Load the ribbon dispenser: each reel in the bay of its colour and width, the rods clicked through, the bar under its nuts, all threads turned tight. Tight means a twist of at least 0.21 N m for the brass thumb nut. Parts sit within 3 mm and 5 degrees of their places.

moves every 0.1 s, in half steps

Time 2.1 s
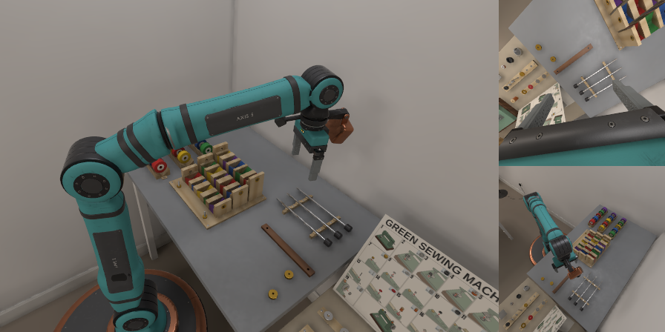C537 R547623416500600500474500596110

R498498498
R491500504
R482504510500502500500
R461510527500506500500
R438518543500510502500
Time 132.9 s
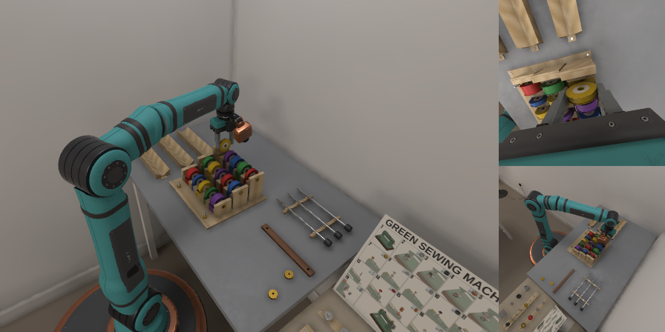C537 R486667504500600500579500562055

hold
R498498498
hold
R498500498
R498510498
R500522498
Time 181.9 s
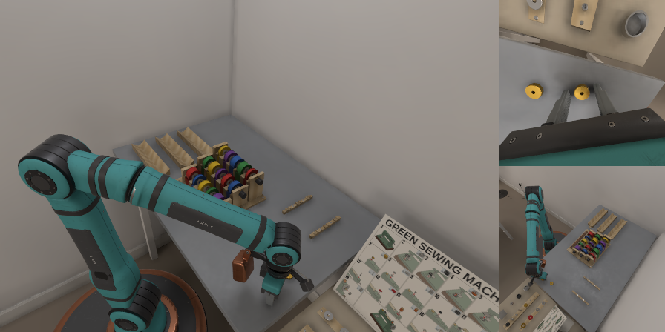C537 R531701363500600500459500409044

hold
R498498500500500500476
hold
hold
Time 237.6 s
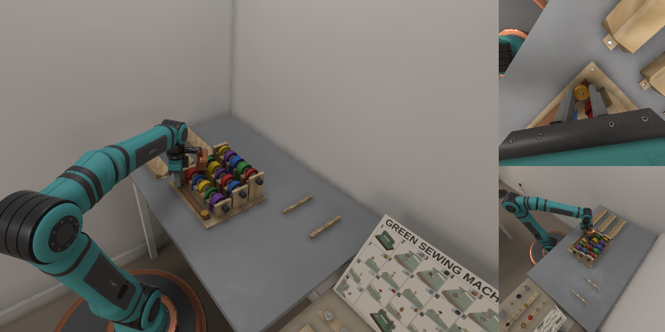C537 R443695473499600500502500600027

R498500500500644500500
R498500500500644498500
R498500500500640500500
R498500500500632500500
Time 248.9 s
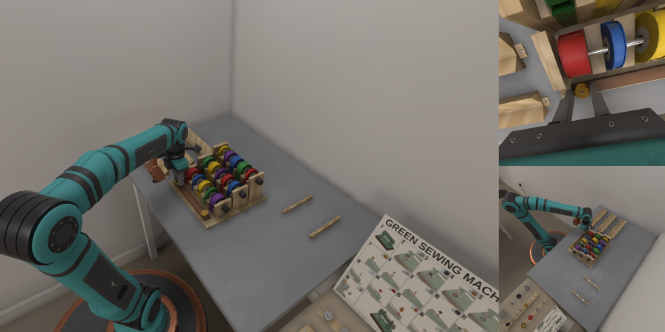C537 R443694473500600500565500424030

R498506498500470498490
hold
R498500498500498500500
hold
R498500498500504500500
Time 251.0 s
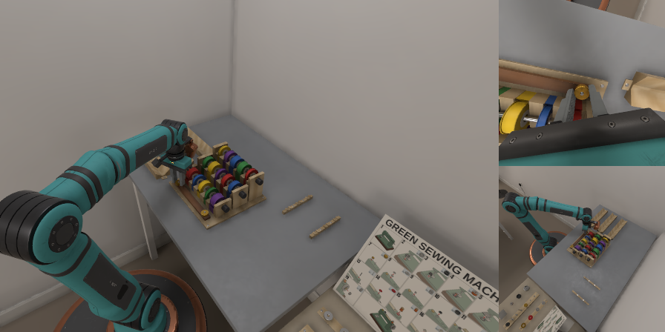C537 R443695472500600500416500554026

R500500500500642500500
R500500500500642500500
R500500500500642498500
R500500500500644498500
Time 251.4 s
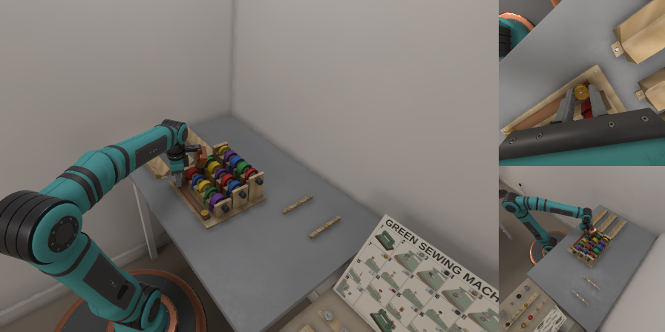C537 R443695473499600500483500599026

R500500500500644498500
R500500500500644498500
R500500500500644500500
R500500500500642500500
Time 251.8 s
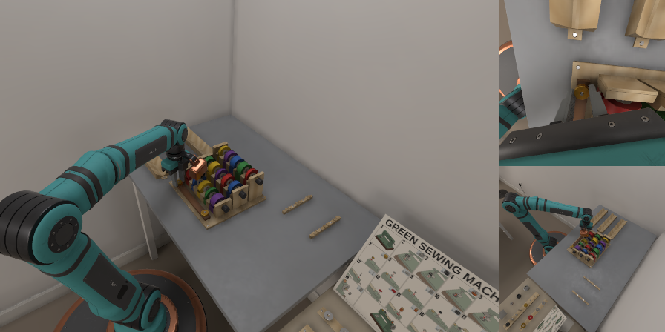C537 R443695473500600500562500578026

R500500498500636500500
R500500498498622500500
R500500498498586500500
R500500498498546500500
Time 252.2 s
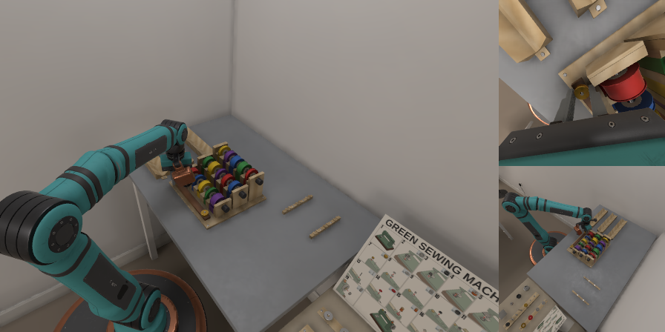C537 R443695473500600500597500525026

hold
R500500498500504500500
hold
hold
R500500498500500500510
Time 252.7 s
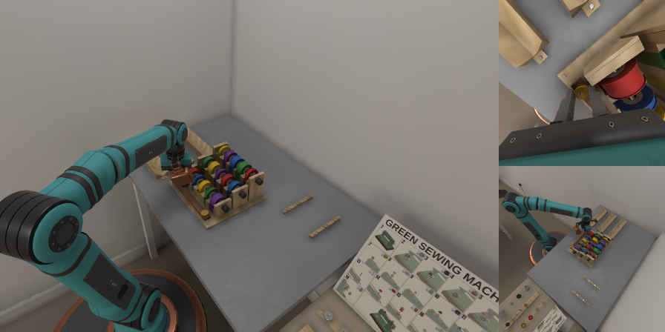C537 R443695473500600500598500521026

R500500498500500500505
hold
hold
R498492498500488500500
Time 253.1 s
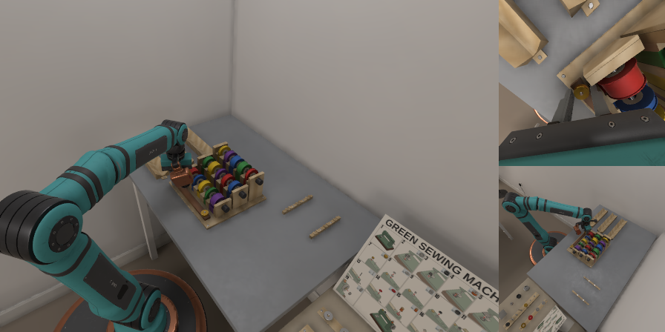C537 R443695473500600500598500521031

R498480498500466500500
R498472498500436500500
R498478498500404500500
R498488498500380500500
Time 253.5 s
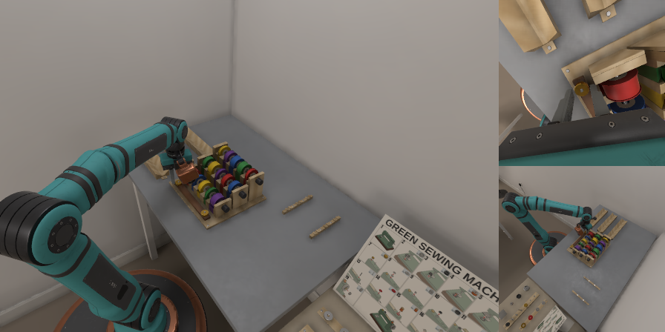C537 R443692473500600500587500549031

R498496500500368500500
R498498500500364500500
R498498500502362500500
R498498498502362500500
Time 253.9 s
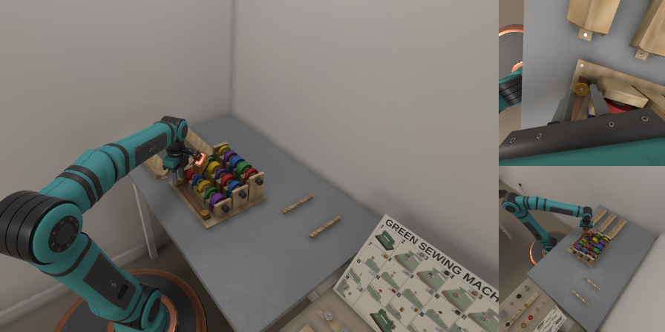C537 R443692473499600499527501596031

R500498498502362500500
R500498498500362500500
R500498498500362500500
R498498498500362500500
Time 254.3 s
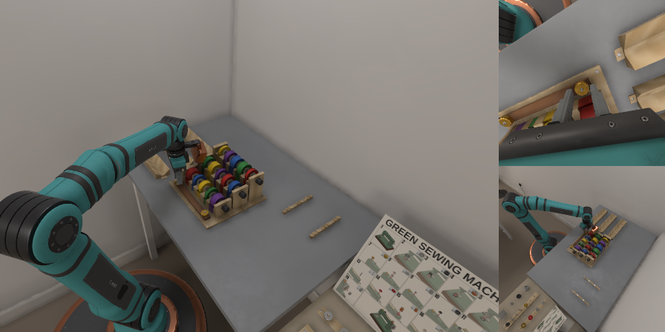C537 R443692473500600499449500586031

R498498498502364500500
R498498498502364500500
R498498498500362500500
R498498498500362500500
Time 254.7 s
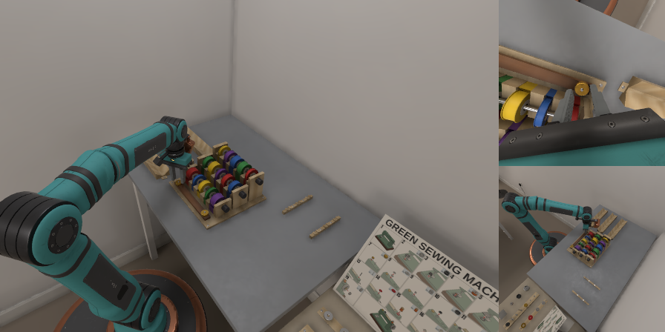C537 R443691473500600500403500523031

R498498500500362500500
R500498500500362500500
R500498498500362500500
R500498498500362500500
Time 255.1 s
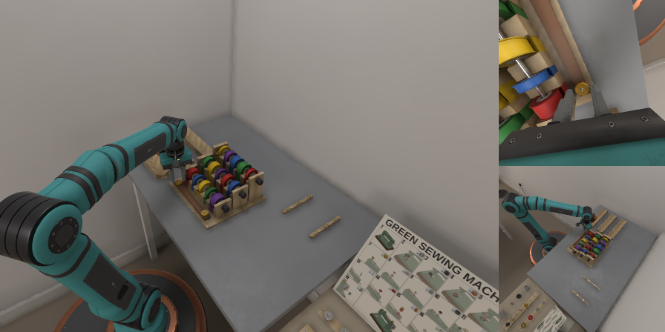C537 R443691473501600500411500455031

R498498498500364500500
R498498500500364500500
R498498500498362500500
R498500498498362500500
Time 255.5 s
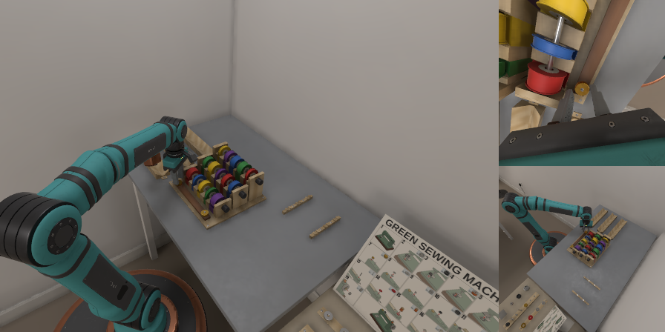C537 R443691473500600500480501402031

R498506498500362500500
R498512498500370500500
R500516498500388500500
R500516498500416498500
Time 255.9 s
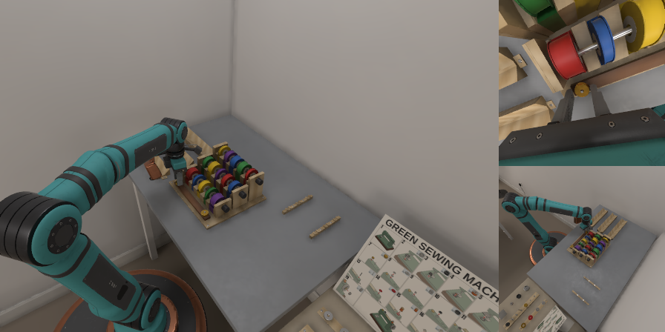C537 R443693473500600500554501416031

R498512498500450500500
R498504498500476500489
R498500500
hold
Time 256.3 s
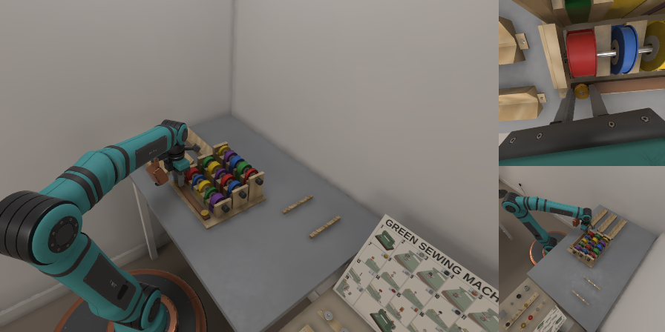C537 R443695473500600500571501430027

hold
R500498500500510498500
R500498500500538498500
R500498500500572500490
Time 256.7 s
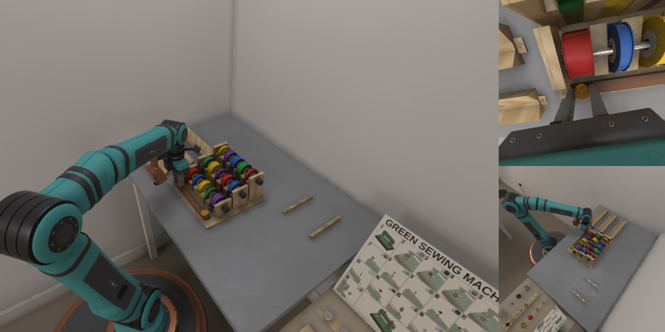C537 R443695473500600500563500422026

R500498500500606500500
R500498500500628500500
R500498500500640500500
R500498500500644500500
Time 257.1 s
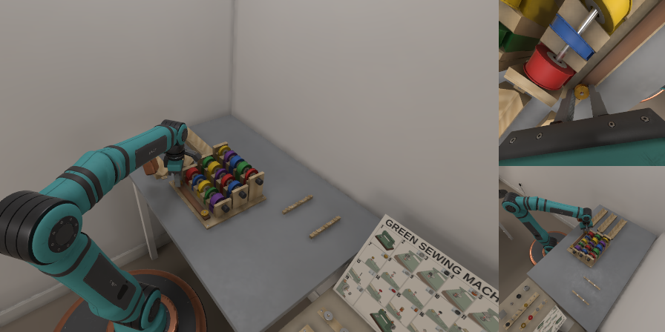C537 R443695473500600500496500400026

R500498500500644500500
R500498500500644500500
R500498500500644500500
R500498498500646500500
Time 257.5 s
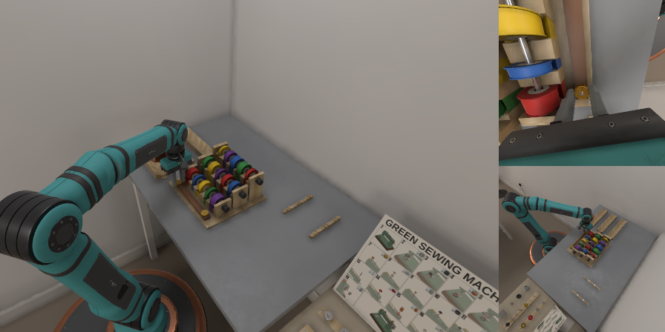C537 R443695473500600500423500436026

R500498498500646500500
R500498498500646500500
R500498498500644500500
R498498498500644500500
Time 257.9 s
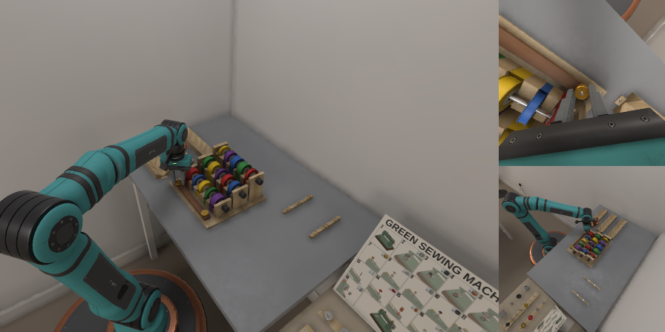C537 R443695473500600500400500504026

R498498498500644500500
R498498498500646500500
R498498498500644500500
R498498498500644500500
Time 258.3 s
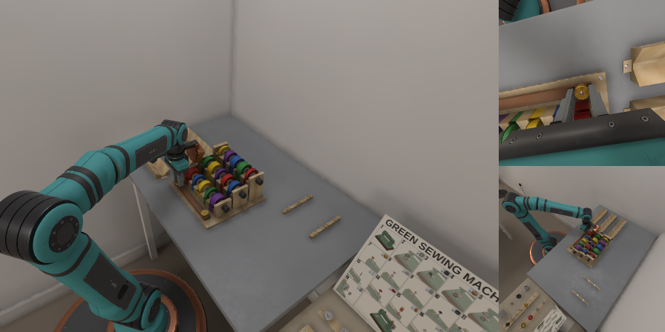C537 R443695473500600500445500583026

R498498498500644500500
R498498500500644500500
R498498500500642500500
R498498500500640500500
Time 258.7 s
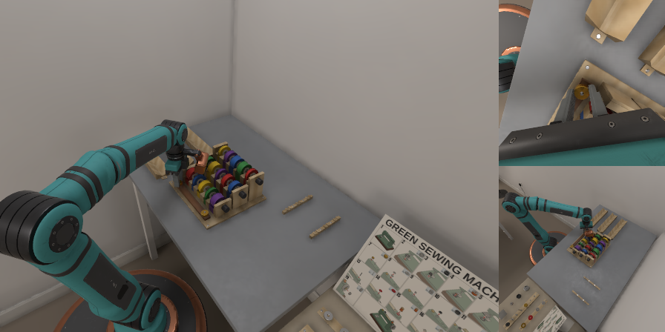C537 R443695473500600500525500597026

R498498500500632500500
R498498500500622500500
R500498500500610500490
R500498498500598500490
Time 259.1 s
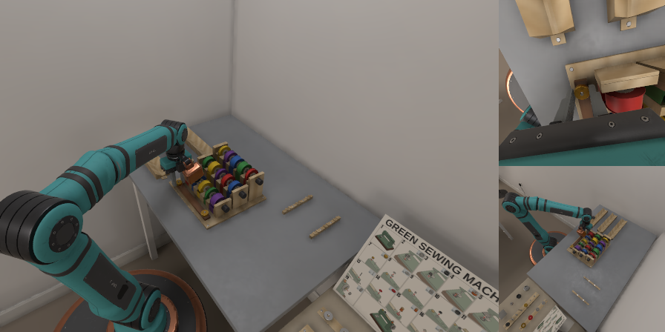C537 R443695473500600500581500559027

R500498498500590500490
R498498498500576500500
R498498500500550500500
R498498500500526500500
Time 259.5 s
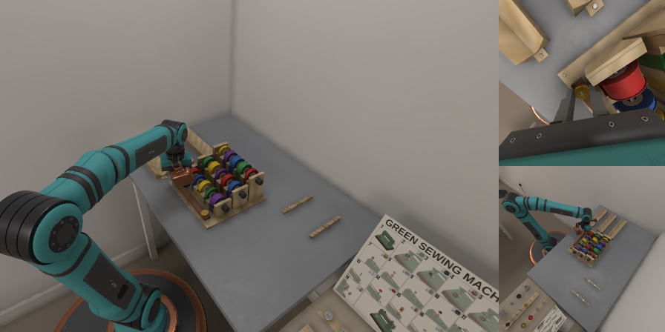C537 R443695473500600500597500525027

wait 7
R500498498
hold
hold
R499498496500500500510
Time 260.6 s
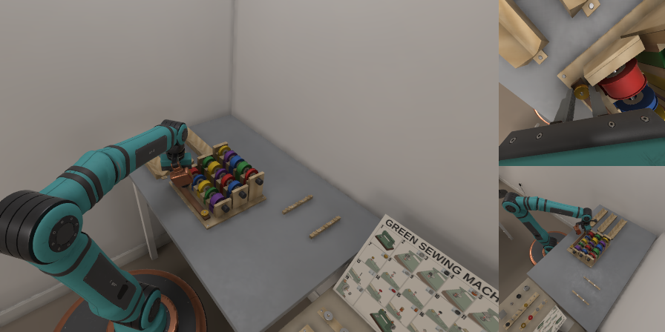C537 R443695473500600500598500521026

R499498496500498500505
hold
hold
R498496500
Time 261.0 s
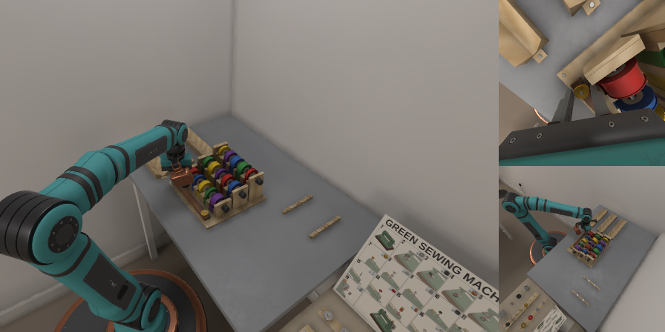C537 R443695472500600500598500521031

R498488500
R498472500
R498450498
R495426495
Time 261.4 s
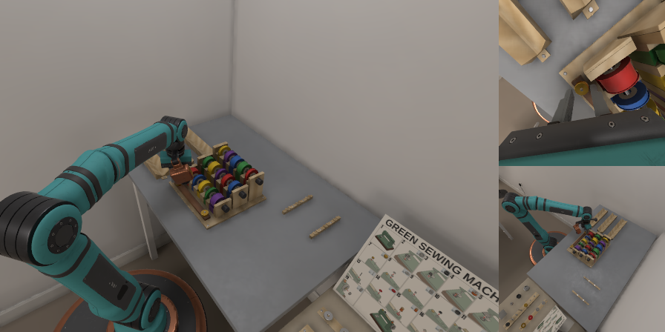C537 R443690473500600500598500521031

R488404491
R478392483500500500540
R465394473500500500540
R458404467500500500538
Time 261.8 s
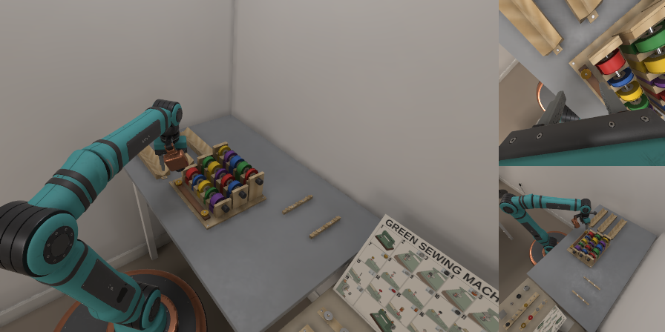C537 R439673470500600500598500521074

R458422467
R463442472
R475462481
R483478488
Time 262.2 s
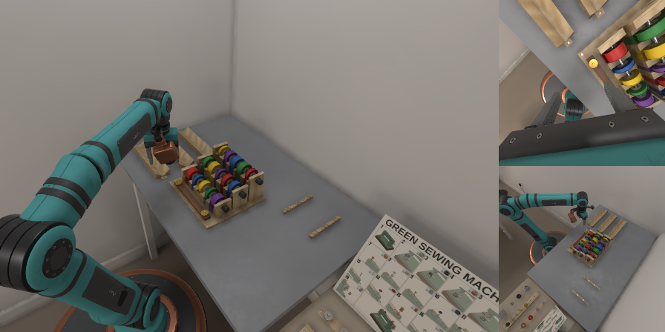C537 R434663465500600500598500521080

R490488494
hold
hold
hold
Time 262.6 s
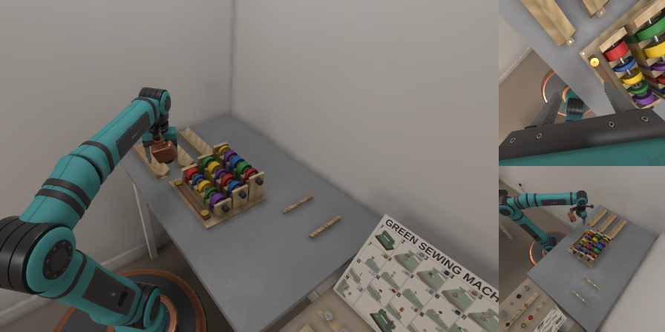C537 R433662465500600500598500521080

hold
hold
hold
hold
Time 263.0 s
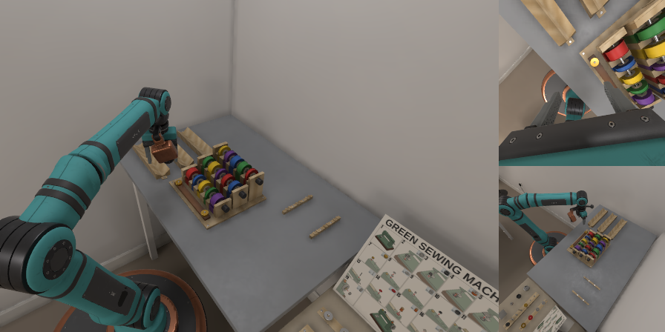C537 R433662465500600500598500521080

hold
hold
hold
hold
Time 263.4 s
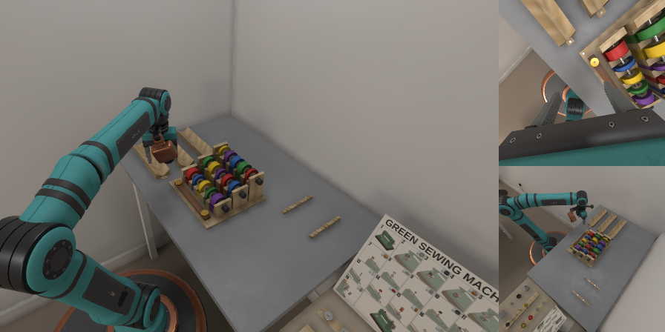C537 R433662465500600500598500521080

done
